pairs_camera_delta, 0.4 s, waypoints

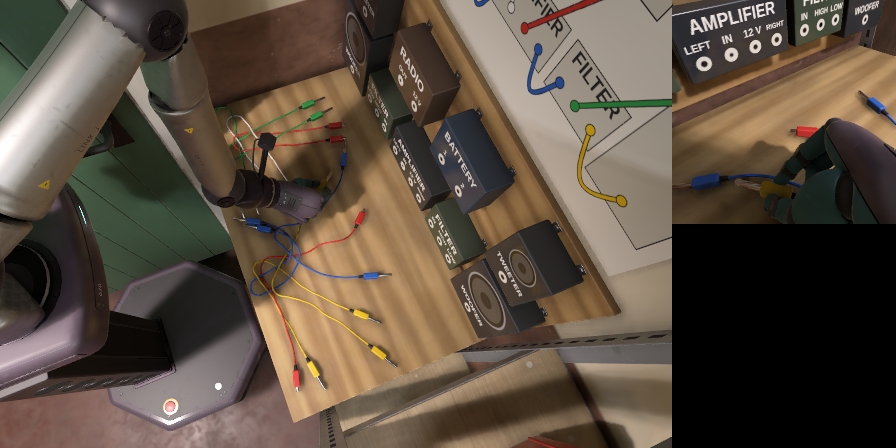R -33 -79 922, 32 -28 91, 84 52 -13, 1, tips 17 35 125, 16 58 126, 7 45 63, -10 43 56, -22 42 51. Base. Camera 892, 4 -30 -95

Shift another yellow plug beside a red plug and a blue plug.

position x=+23 y=+22 z=-3 rotation rx=-0.6 ry=+3.9 rz=+12.4 grip=-1 thumb thumb_x=+1 thumb_y=+11 thumb_z=-3 index index_x=+2 index_y=-11 index_z=-4 middle middle_x=+0 middle_y=+0 middle_z=+0 ring ring_x=+0 ring_y=+0 ring_z=+0 little little_x=+0 little_y=+0 little_z=+0 | base forward=+0 left=+0 turn_left=+0.1
